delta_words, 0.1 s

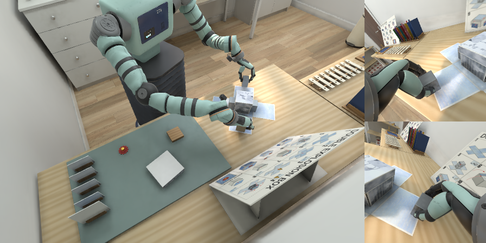R 219 693 483, 15 92 35, 95 -3 -32, 34, tips 12 15 105, 17 62 105, 3 62 105. L 290 692 771, -4 93 -37, -98 3 18, 24, tips 13 -21 104, 17 -58 105, 4 -59 105. Base. Camera 740, -5 80 60, 100 7 0

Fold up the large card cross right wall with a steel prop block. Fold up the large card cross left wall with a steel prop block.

R left 7 up 2 near 27 cw 2 close 15t503527492i500482495m500490497 L right 6 up 1 away 26 tipaway 1 ccw 2 close 15t503476492i500516495m500509497
